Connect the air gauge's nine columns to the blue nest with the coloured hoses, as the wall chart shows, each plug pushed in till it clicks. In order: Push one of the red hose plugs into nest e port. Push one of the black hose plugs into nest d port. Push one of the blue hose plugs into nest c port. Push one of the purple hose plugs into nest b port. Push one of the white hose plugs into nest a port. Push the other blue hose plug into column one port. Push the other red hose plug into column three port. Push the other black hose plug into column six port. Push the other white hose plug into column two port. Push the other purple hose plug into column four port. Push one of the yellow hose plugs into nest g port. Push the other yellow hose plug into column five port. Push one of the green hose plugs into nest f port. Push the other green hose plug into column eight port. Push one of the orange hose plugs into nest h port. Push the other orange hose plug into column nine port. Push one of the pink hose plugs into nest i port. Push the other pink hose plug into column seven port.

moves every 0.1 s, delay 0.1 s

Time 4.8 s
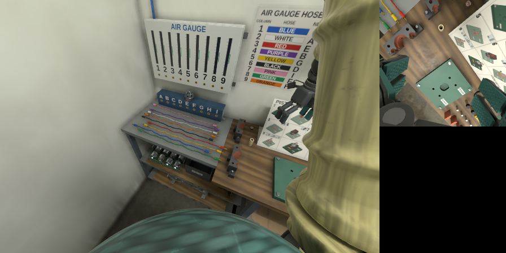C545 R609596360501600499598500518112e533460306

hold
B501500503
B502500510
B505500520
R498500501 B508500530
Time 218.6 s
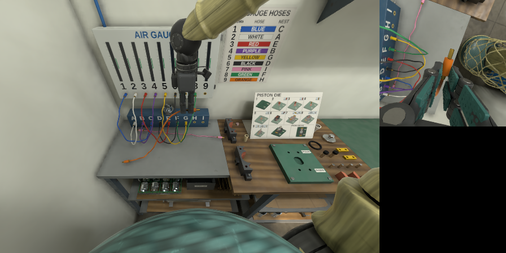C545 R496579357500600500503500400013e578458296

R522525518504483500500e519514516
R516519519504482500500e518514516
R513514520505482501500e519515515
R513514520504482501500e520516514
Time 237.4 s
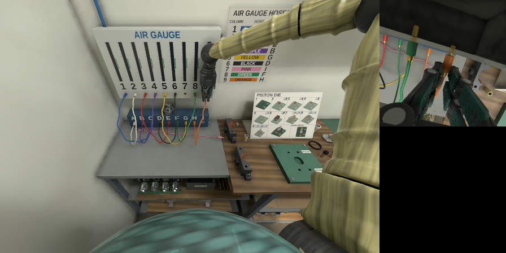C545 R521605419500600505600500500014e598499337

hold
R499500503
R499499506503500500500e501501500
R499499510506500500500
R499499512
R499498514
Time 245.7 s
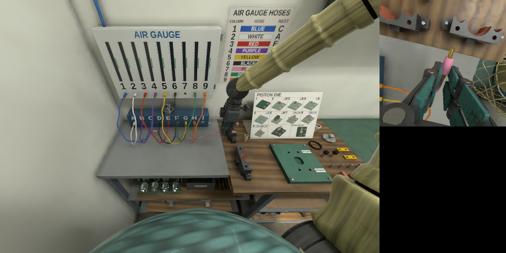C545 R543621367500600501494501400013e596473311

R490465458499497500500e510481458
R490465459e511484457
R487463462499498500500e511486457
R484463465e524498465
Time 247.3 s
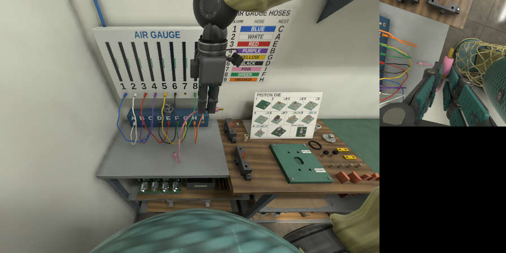C545 R507557333501600500500500400013e611466281

R455471513e460485512
R452479519e456487517
R450485522e454490520
R450489522e453492521
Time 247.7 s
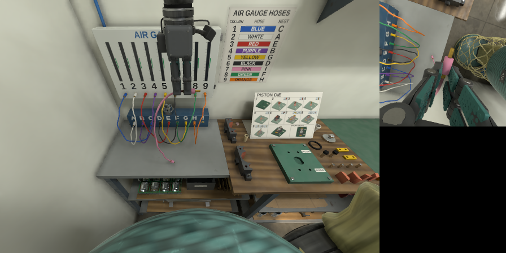C545 R488545340501600499500499400013e594459285

R450491521e453494521
R449494518e453497520
R449496516501500501500e454499518
R450498512e455500515
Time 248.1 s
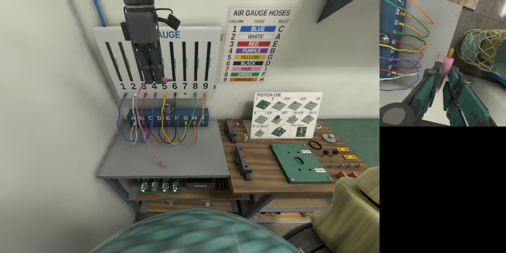C545 R467541348501600499500499400013e574456294

R450500509e455501514
R451501508e455503513
R451500508e456504512
R450501508e455506511
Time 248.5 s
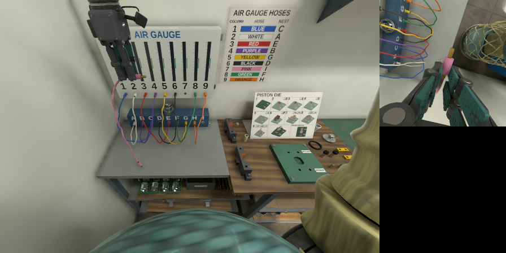C545 R447541353501600499500499400013e554457300

R451501508e452504504
R461501506
R474500503
R488500502
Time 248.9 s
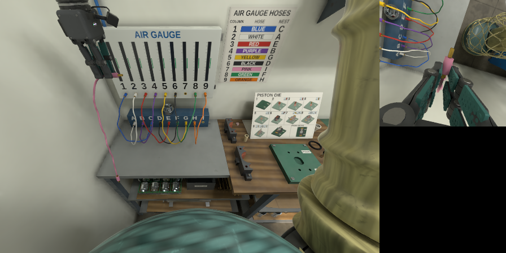C545 R429541356501600499500499400013e536459303

hold
hold
hold
hold
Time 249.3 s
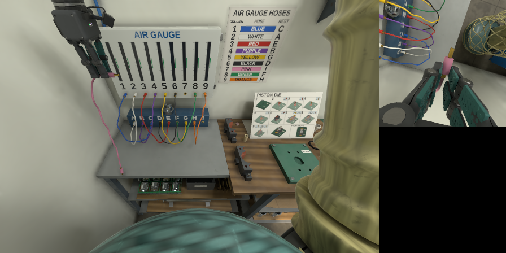C545 R427541356500600500500500400013e532459303

hold
R523500505
R545501511e539496500
R556501512e548498502
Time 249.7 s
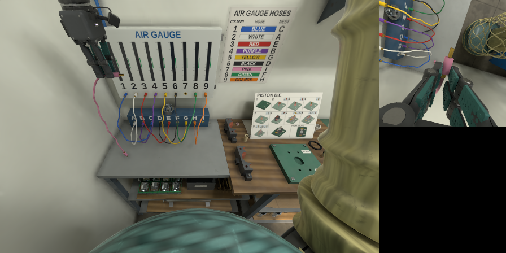C545 R433542358500600500500500400013e536459303

R557503512e547499500
R554507509e545499497
R551511504e544500495
R552515501e542502494
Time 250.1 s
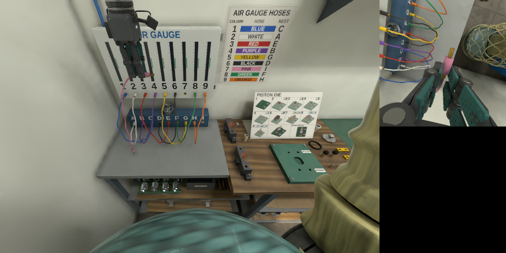C545 R456544362499600500500500400013e556458303

R553518501e542503494
R551521501e540505496
R548524500e539506496
R546528500e536508497
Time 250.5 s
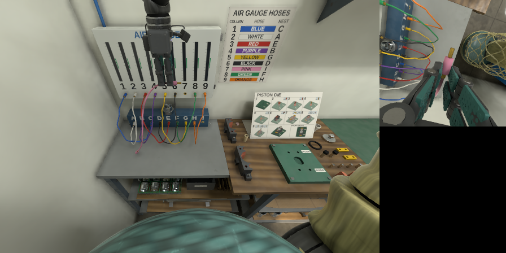C545 R478553362499600500500500400013e574459300

R545530500e534509498
R543533500e531510499
R540535501e528511500
R538537501e526512502
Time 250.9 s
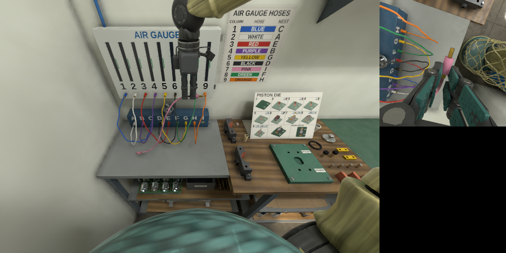C545 R498567362500600500500500400013e589463299

R537538502501498500500e525513503
R534536507502492500500e525515506
R530532512503487500500e524518510
R523525515504484500500e522519511
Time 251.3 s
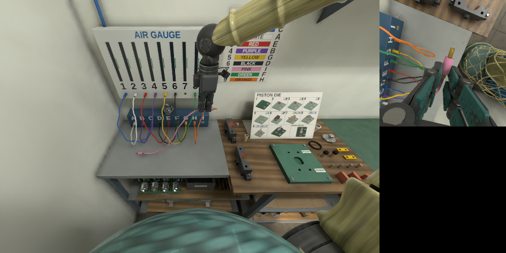C545 R514583364499600501508501400013e601470301

R517520516504482500500e520518510
R514516516504481500500e519518509
R512514516504482501500e519519509
R512513516504482502500e521520508
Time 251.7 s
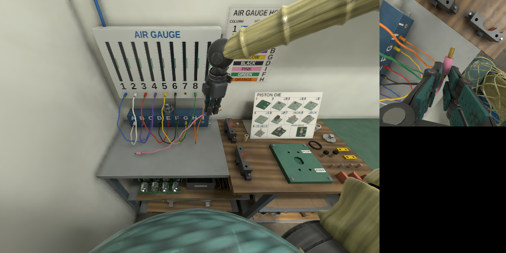C545 R521591370498600506534506406013e610478306

R512514516504482502500e521521508
R512514516504482502500e521522508
R511514516504482502500e521524507
R510516516504482502500e521525508
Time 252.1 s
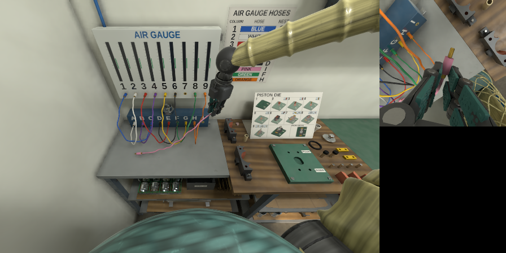C545 R527598377492599510558513419013e620487309

R510518516503482503500
R509519517503482503500
R508521517503482503500
R506522516503482503500
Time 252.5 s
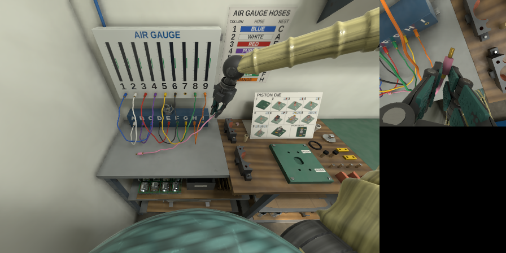C545 R531606384485598512577519438013e628498313

R504525516502482503500e514531513
R501528516502482504500
R499532517502482504500
R495537516502482504500
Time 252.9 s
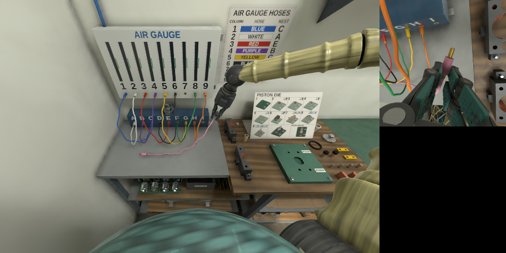C545 R533617391477597509589524462013e633511319

R491541515502483504500e497532524
R489543515501484504500e494533526
R488544515501484504500e491532526
R488543515501486504500e489530525
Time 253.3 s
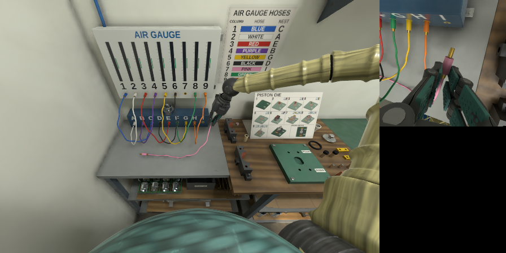C545 R529635398471596504595529486013e632524329

R487540514501490503500e486527524
R487536515501494502500e484522522
R488531515e483518520
R491523512e486513515
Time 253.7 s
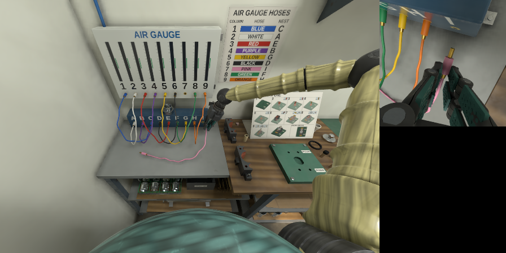C545 R525652405467594500594533500013e626535340

R493515508500500500500
R496507504
hold
hold
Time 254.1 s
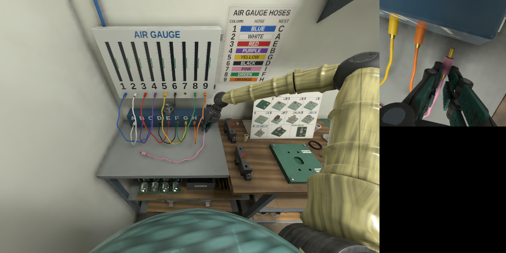C545 R522658408467594500594533500013e621539345

hold
R498499503
R497498507
R498499508
R499500507
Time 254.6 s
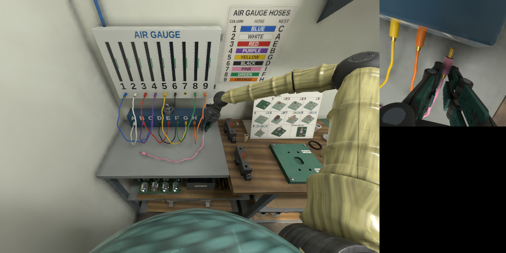C545 R522658410467594500594533500013e620539345

R500501507
R500502507
R499501506
R499499505501500500500
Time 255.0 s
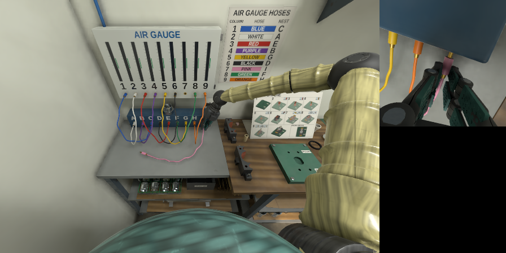C545 R522659413467594500594533500014e619540347

hold
hold
R499500502
hold
R499499503
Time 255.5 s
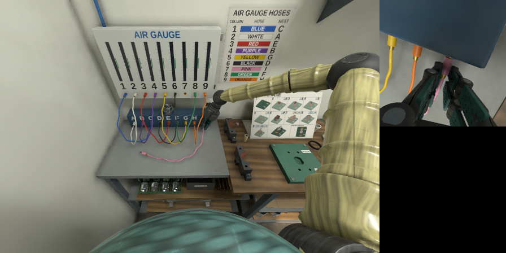C545 R522659414467594500594533500013e618540347

R499499507
R499499511
R499499512
R499499513e498505503
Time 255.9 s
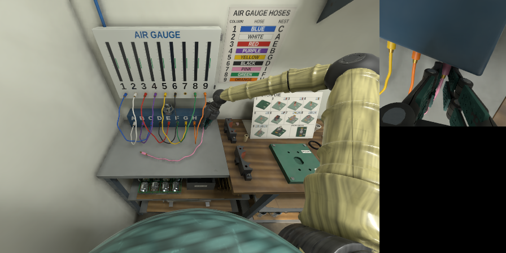C545 R522659416467595499595533500013e618541348

hold
hold
R499500506
R499500504
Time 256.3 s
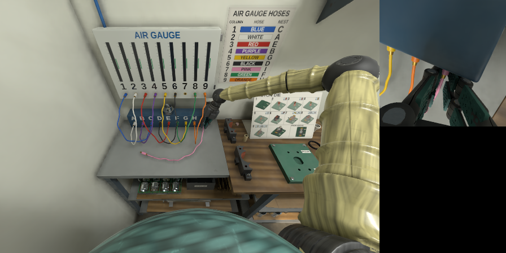C545 R522659417467594498595533500013e617543349

R499499503
hold
hold
R499499500
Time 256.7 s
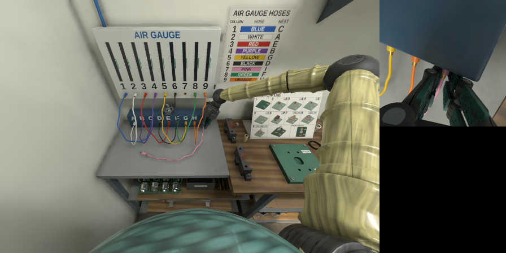C545 R522659417467594499594533500013e618542348

R499499498501500500514
R499499498501500500500
hold
hold
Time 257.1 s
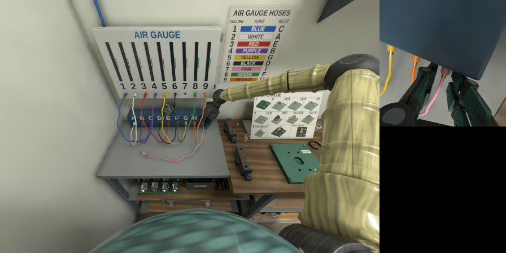C545 R522659416467594500594533500028e618541348

R500500499
hold
hold
hold
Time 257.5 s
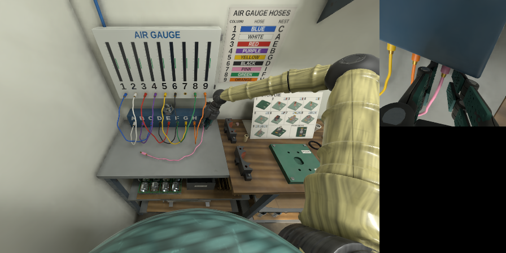C545 R522659416467594500594533500028e618541347

R505484489
R511470477500499499503e521483480
R516470464500497498500e527482474
R518480455499496496503e525483474
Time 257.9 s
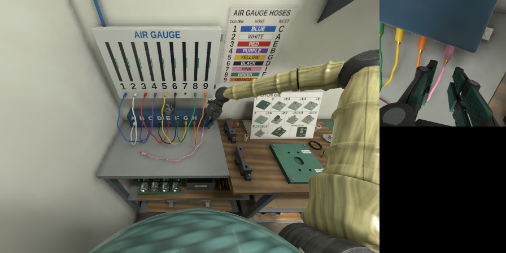C545 R525651409468595500595532501031e622538343

R518488450499495495500e523484474
R518491448500494494503e521486475
R518493446500493494500e521488475
R516493445500492493504e519489476
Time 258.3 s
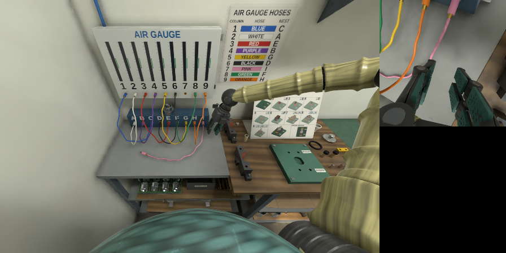C545 R533646388474597498596526509037e633531331

R509494445500491493500e511488482
R499494446500489492504e501484490
R483495451500487492500e483479506
R468497457501485492504e465476521
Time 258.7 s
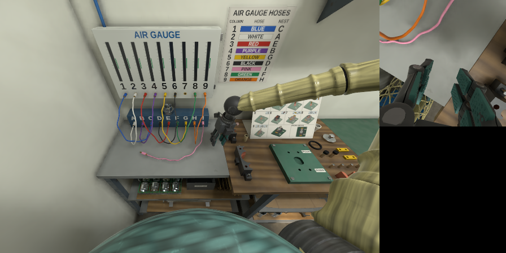C545 R534643365484599497596516523045e638525323

R458498466501484493500e451474530
R452500472501485494500e442477534
R449500477502485496503e437481534
R447501480502484496505e435486533
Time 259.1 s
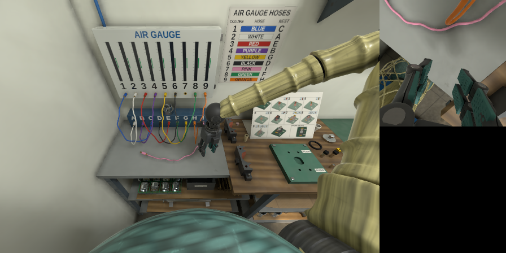C545 R516642352495600497590506544051e619515335

R446501484501484497500
R445503488501485498500
R445504492501485499500e438499522
R444505496501485500500e443507521
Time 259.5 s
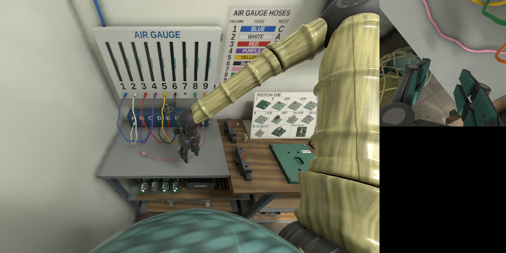C545 R493643346500600499577500564054e590509348

R444506500500486501500e446510518
R444507503500486501500e447511516
R444507503500486501500e450514514
R444507504500486501500e452516512
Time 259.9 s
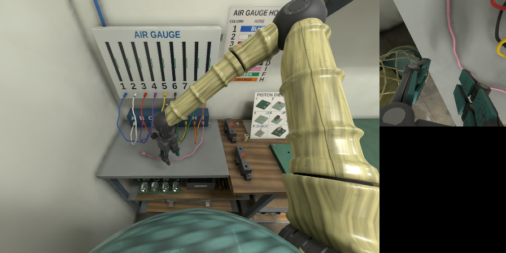C545 R469646346501600499562500579054e565512356

R447507507500487501500e456518510
R449508511500488501500e459518508
R455508518501490501500e466519507
R463509524501494501500e475520507
